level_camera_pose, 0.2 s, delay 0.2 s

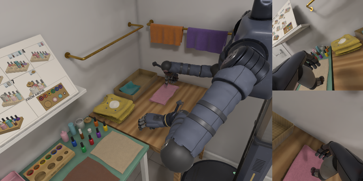R 179 790 1190, -10 99 4, 60 3 80, 37, tips 15 22 124, 21 73 125, 4 74 125, -13 74 122, -28 76 109. L -1 720 696, -36 89 27, 88 42 -21, 32, tips 15 -24 124, 21 -70 126, 4 -70 125, -13 -71 122, -28 -73 109. Base. Camera 858, -5 58 82, 100 8 0
R545697547490599504560503580037t500500500i500500500m500500500r500500500l500500500 L500680424464589527588542479032t500500500i500500500m500500500r500500500l500500500 B500500500

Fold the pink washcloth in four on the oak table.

R541697543490599505559502580037t500499500m500499500 Lt500501501
